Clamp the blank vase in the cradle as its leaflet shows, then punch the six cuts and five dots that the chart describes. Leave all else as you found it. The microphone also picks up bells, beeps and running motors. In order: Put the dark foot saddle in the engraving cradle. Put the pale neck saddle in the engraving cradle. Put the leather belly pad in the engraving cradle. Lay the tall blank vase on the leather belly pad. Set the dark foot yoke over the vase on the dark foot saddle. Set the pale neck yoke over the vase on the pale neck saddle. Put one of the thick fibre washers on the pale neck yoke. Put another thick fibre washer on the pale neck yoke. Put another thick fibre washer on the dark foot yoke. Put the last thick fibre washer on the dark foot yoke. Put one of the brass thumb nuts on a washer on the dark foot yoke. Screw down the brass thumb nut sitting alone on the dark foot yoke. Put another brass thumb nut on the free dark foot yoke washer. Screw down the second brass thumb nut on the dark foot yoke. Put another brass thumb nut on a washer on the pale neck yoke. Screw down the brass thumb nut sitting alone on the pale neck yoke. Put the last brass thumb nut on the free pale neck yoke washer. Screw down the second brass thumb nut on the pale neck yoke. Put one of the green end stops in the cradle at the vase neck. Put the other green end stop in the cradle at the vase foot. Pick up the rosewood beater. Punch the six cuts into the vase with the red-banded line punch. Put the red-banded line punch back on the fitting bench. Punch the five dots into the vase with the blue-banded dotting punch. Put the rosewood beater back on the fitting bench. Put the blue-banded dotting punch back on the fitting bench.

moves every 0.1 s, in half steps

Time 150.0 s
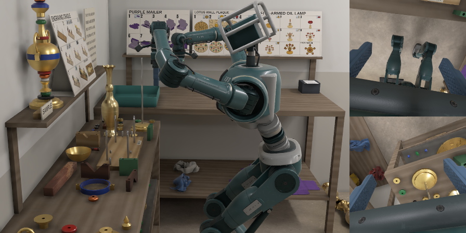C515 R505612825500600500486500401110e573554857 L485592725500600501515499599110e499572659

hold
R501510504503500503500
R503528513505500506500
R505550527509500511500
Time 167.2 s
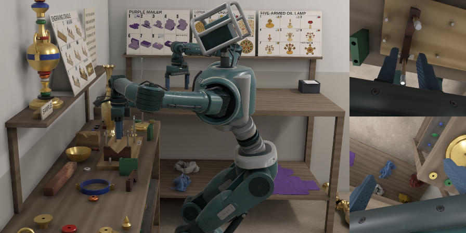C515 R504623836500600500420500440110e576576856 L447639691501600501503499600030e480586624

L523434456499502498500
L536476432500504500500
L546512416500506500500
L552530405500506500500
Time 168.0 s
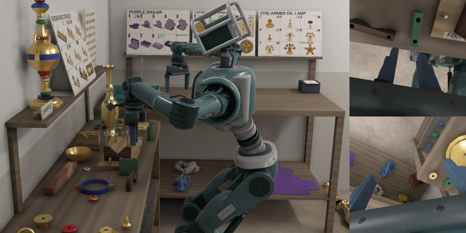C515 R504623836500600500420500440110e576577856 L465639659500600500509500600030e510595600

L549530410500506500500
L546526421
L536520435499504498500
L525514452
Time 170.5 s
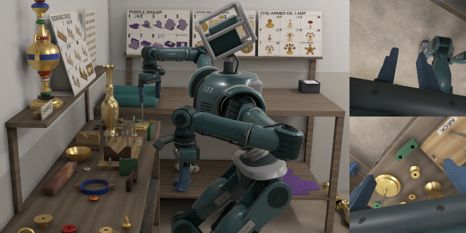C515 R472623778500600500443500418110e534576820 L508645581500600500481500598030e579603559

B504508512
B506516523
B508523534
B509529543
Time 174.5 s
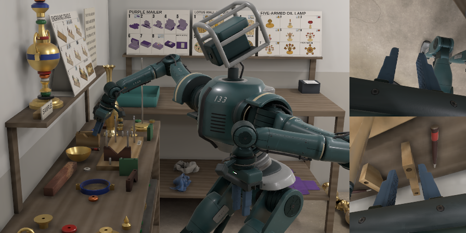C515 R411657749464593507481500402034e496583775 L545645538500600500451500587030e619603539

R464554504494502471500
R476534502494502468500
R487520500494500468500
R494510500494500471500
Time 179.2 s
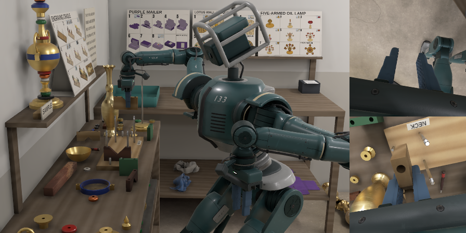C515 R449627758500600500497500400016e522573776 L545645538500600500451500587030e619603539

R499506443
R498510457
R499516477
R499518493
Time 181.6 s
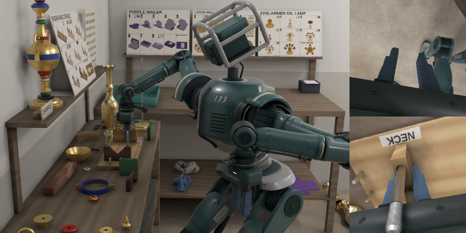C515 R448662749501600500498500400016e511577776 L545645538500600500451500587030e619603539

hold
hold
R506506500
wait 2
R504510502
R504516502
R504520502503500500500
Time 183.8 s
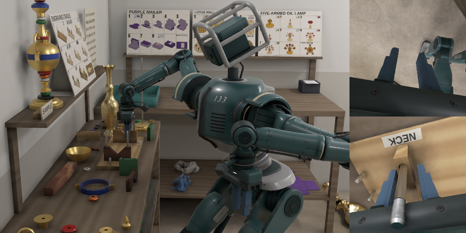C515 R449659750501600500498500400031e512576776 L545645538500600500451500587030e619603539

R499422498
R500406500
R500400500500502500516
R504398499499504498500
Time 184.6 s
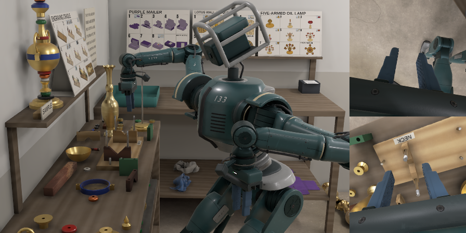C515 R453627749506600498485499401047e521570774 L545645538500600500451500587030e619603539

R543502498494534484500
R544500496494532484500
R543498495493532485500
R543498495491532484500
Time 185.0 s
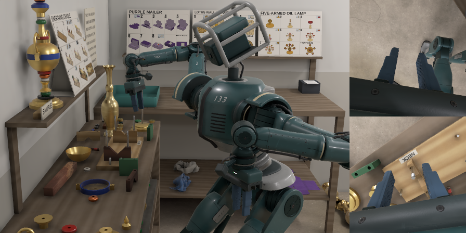C515 R462627748516598490462497408047e526567773 L545645538500600500451500587030e619603539

R541500496494532484500
R540500494494532484500
R540498494494532484500
R534498497494528487500
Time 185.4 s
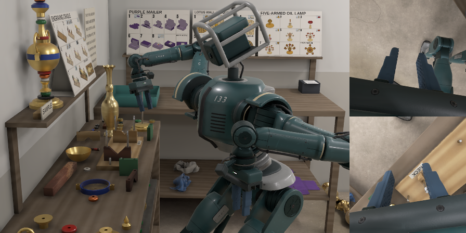C515 R471627747524595481441499419047e531565771 L545645538500600500451500587030e619603539

R529500496495522488500
R520500499496516493500e516506500
R513500500498510494500e512514505
R506498500499506498500e507512505
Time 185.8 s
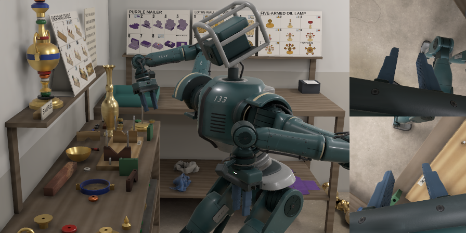C515 R475627747527593475431500427047e534566771 L545645538500600500451500587030e619603539

hold
hold
R500502500
hold
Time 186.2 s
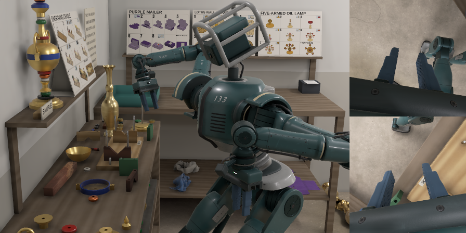C515 R476627747527593475430500428047e535566771 L545645538500600500451500587030e619603539

B499497499
B496492496
B492485493
B489479490
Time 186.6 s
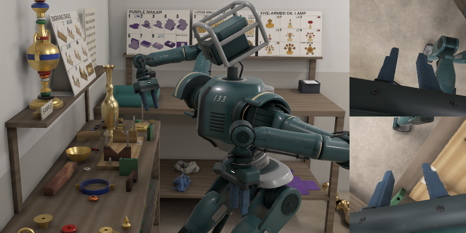C515 R476627751526593475430501429047e536566775 L544645541500600500452500588030e618603542

B486474487
R500500500 B484470485
B483467483
B482464483
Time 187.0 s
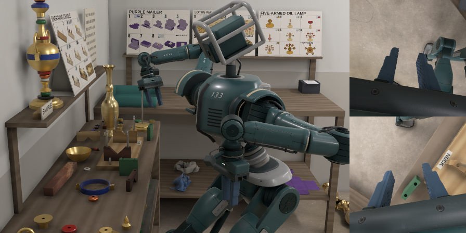C515 R480627768525593473427500432047e540566789 L539645555500600500456500590030e613603553

B481464482
B481465483
B482467483
B484469485
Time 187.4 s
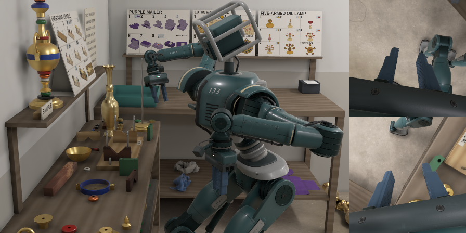C515 R486627789524593472424500436047e547566807 L533645573500600500460500592030e607603567

B486473487
B488478489
B492485492
B495491495
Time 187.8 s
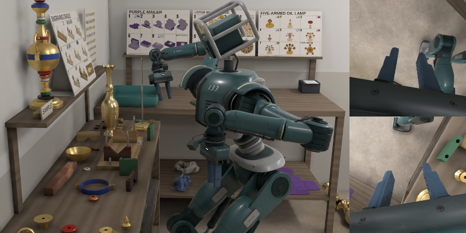C515 R490627802523593471421500438047e552566818 L530645585500600500463500593030e604603576

B498496498
B499495498
B497491496
B494484492
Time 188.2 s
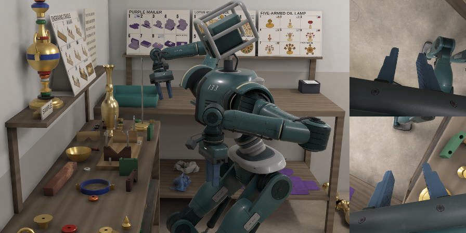C515 R491627805523593471421500439047e553566820 L529646588500600500464500593030e603603579

B492478489
B490472487
B489468486
B488466484
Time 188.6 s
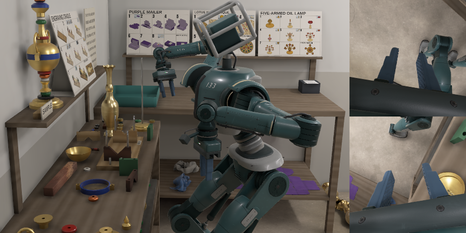C515 R494627819522593470419500442047e557566832 L525645600500600500467500595030e598603589

B487464482
B486463482
B487464483
B488466484
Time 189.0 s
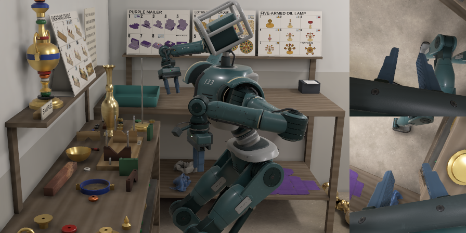C515 R500627838520593469416500446047e563566848 L520645619500600500472500596030e592603603

B489468485
B490472487
B491477489
B493483491
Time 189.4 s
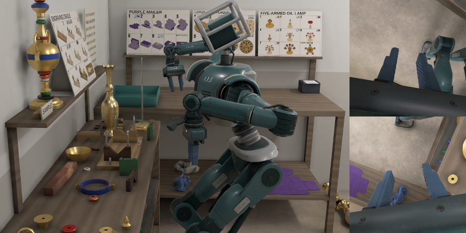C515 R505627853519593468414500449047e568566861 L516645633500600500476500597030e588603614

B496489494
hold
hold
hold
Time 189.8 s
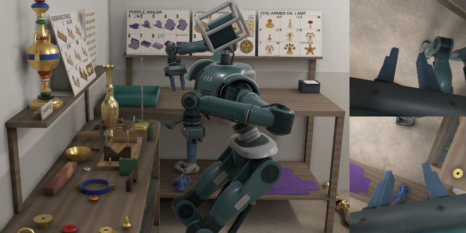C515 R507627857519593468413500450047e570566863 L515645636500600500477500597030e587603617

hold
hold
R485506489497504500500
R469512476496510498500
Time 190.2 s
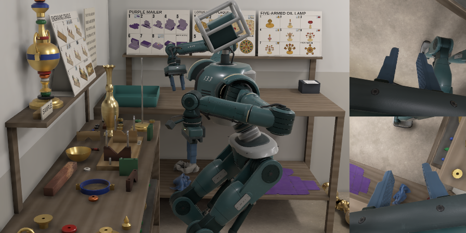C515 R506627856518593468413500451047e569566864 L515645636500600500477500597030e587603617

R449522462492518497500
R434526451489522496500
R423530445486524496500
R416532443486526496500
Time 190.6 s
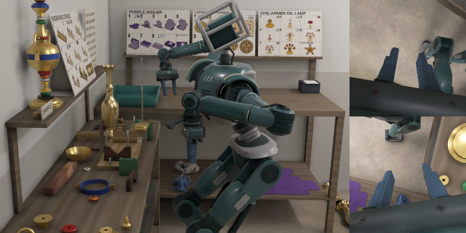C515 R493632846516590459407500464047e558569870 L515645636500600500477500597030e587603617

R409536446487526498500
R406534455487524498500
R402534463490520498500
R398534474493516498500
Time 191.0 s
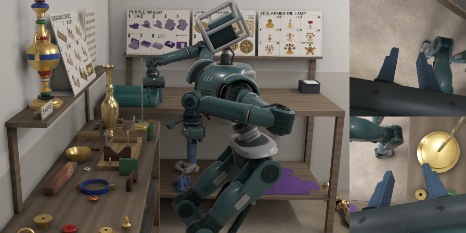C515 R474640837511585449402500480047e540577876 L515645636500600500477500597030e587603617

R396536484494514500500
R394534494496510501500
R394532499497508503500
R396532502497506503500
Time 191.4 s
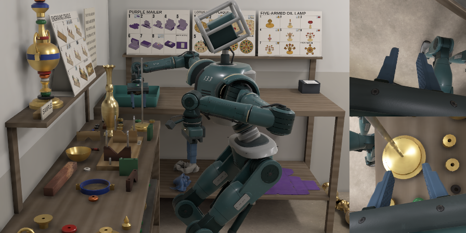C515 R452646834507583445401500487047e521593878 L515645636500600500477500597030e587603617

R395534504498506501500
R395534504498506501500
R395532504498506501500
R400530504498506501500
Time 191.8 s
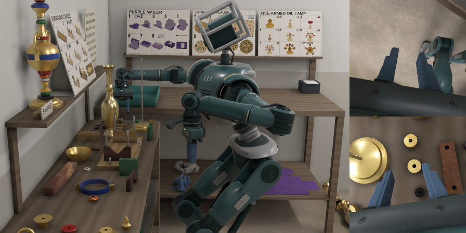C515 R430653835505582442400500492047e502612871 L515645636500600500477500597030e587603617

R412526502498506501500
R427522505500504500500
R449514505
R467508502501502502500
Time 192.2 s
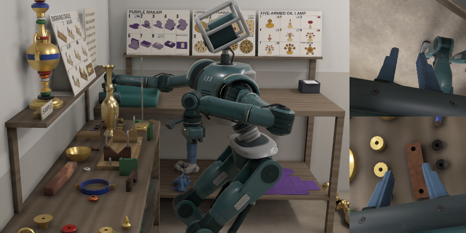C515 R415658835504581441400501495047e488619860 L515645636500600500477500597030e587603617

R484504503
hold
hold
hold
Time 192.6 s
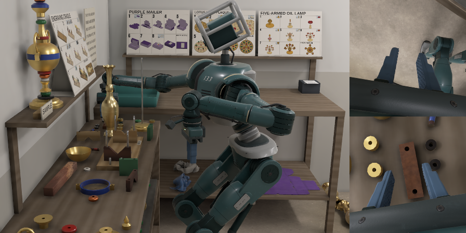C515 R413659835503581441400500495047e486619858 L515645636500600500477500597030e587603617

R499506498506500500500
R497512497511500501500
R498520494520500501500
R499524496525502502500
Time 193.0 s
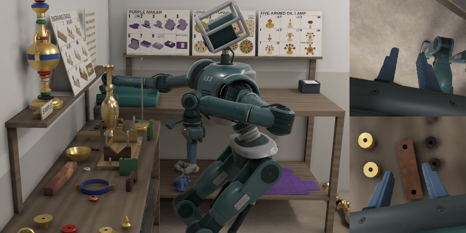C515 R413662834502587450400500496047e486619859 L515645636500600500477500597030e587603617

R498524494530502501500
R499524496533500501500
R499520496533500501500
R500518497534500503500
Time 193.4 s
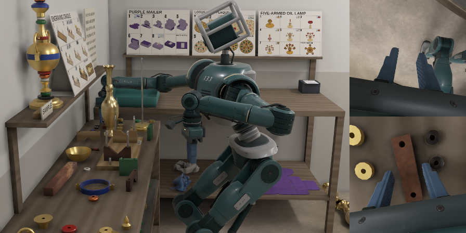C515 R412666833501596471400500496047e486619859 L515645636500600500477500597030e587603617

R499514498534500503500
R500510500533500501500
R500508500530500501500
R500508500524500500500
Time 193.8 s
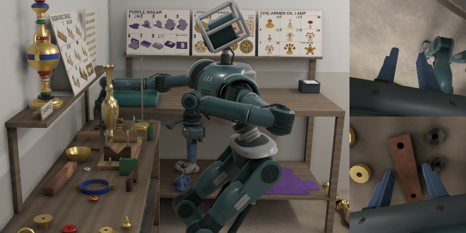C515 R412669833500600493400499496047e485619857 L515645636500600500477500597030e587603617

R500506500517500501500
R500504500510500499500
R500502500506500500500
hold
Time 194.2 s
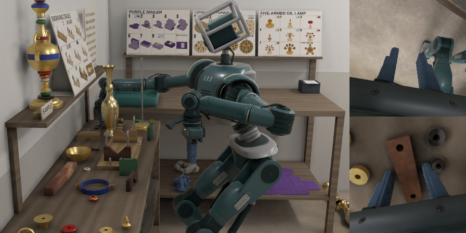C515 R412669833499600500400499496047e484619856 L515645636500600500477500597030e587603617

hold
R500500500499500498460
R500500500499500498460
R500500500500500500460
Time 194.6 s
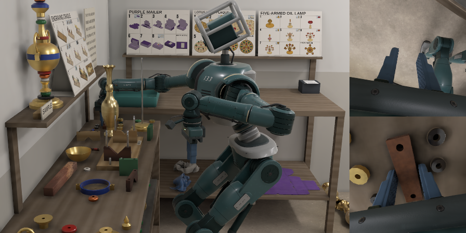C515 R412669833500600500400500496031e484619856 L515645636500600500477500597030e587603617

R500500500500500500465
hold
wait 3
R502486499497500500500
R502474499493500501500
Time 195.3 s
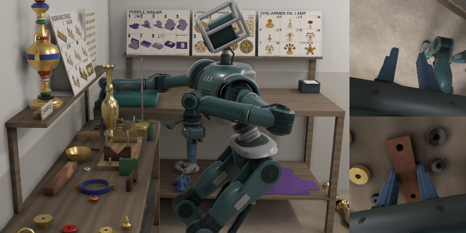C515 R412669833500600499400500496029e484618856 L515645636500600500477500597030e587603617

R500476500483500502500
R500486500473500499500
R500490503466500497500
R500486503463500497500
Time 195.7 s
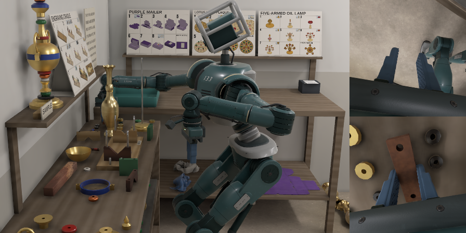C515 R413665833500598482400500496029e486618858 L515645636500600500477500597030e587603617

R500482506462500499500
R499476511462500499500
R500470521462500499500
R505464530465500499500
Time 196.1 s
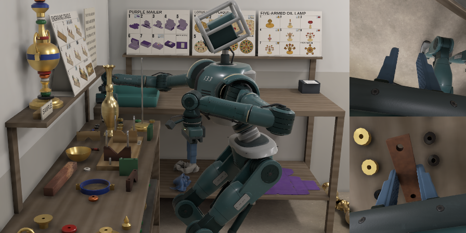C515 R412660835502590456400500496029e486618859 L515645636500600500477500597030e587603617

R530466535472498498500
R558474537482496500500
R587482533493492501500
R600486527504486502500
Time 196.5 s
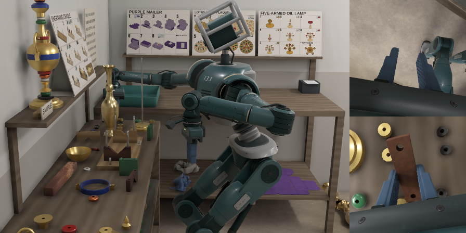C515 R423654843503583444400499493029e496615867 L515645636500600500477500597030e587603617

R605482521511478504500
R601474519515472505500
R594470517518470508500
R591468517519468510500
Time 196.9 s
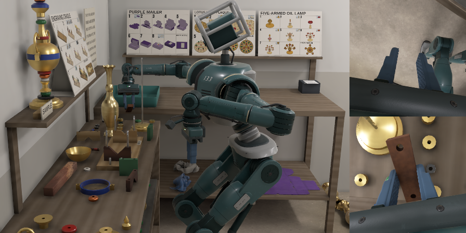C515 R443650847508588454403496476029e514601877 L515645636500600500477500597030e587603617

R588466516519468510500
R585466516518468508500e575426504
R584468518518468508500
R584466518516468510500
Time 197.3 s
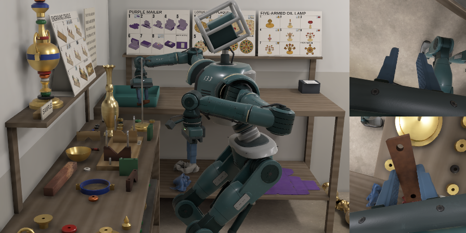C515 R461643850510594468412494454029e530584878 L515645636500600500477500597030e587603617

R584466518516470510500
R584466518518470508500
R584466518519468510500
R581466517519468510500
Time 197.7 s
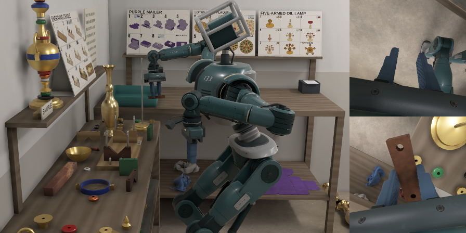C515 R479636854508598483425495435029e548572874 L515645636500600500477500597030e587603617

R581464517518470508500
R577466518517472507500
R564472522515474508500e581514472
R544482523512478508500e560536487
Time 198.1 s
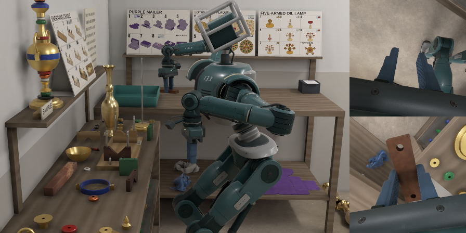C515 R494629858503600497440499420029e567570867 L515645636500600500477500597030e587603617

R522492526507484505500e534538500
R507496523504490502500e514526504
R500500516501496502500e503516503
hold
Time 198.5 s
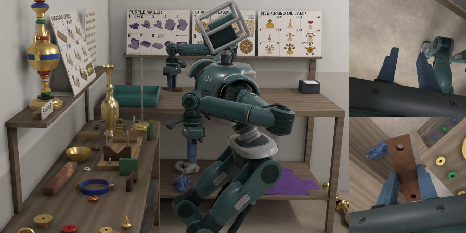C515 R497628862500600500447500415029e572576867 L515645636500600500477500597030e587603617

hold
hold
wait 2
B500502502
B501507507
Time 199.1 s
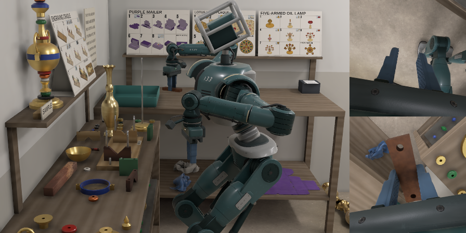C515 R497628862500600500447500415029e572576867 L516645636500600500477500597030e587603617

B501513515
B502520523
B502526529
B502531534
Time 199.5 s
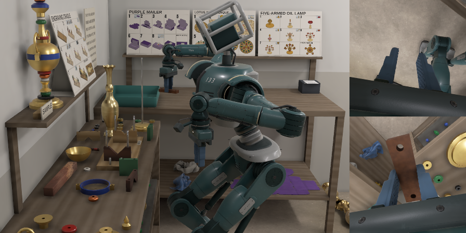C515 R491628851500600500452500412029e566576860 L523645626500600500471500596030e596603611

B502534538
B502535540
B503535540
B503533537
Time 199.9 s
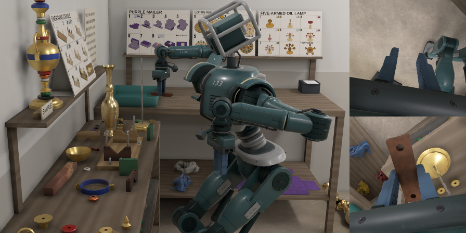C515 R483628828500600500462500407029e556576845 L540645608500600500461500592030e614603602

B502530534
B501526529
B501520523
B501514516
